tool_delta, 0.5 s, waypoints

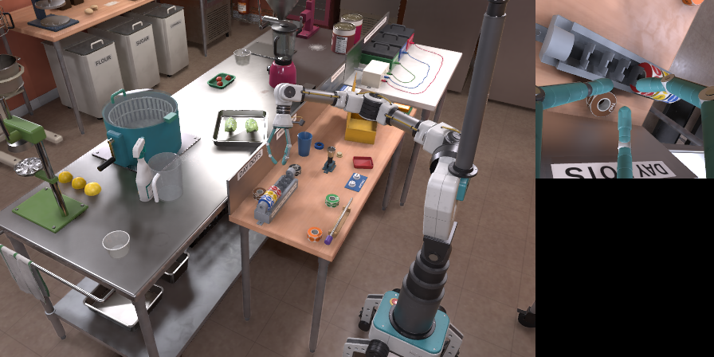R 67 1148 1543, -3 87 -50, -51 -45 -74, 30, tips 0 -21 199, 18 11 199, -19 11 199. Base. Camera 1318, 1 63 78, 100 -1 0

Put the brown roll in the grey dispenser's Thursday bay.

R464509522532490466484t500508500i492496500m508496500 B500500500
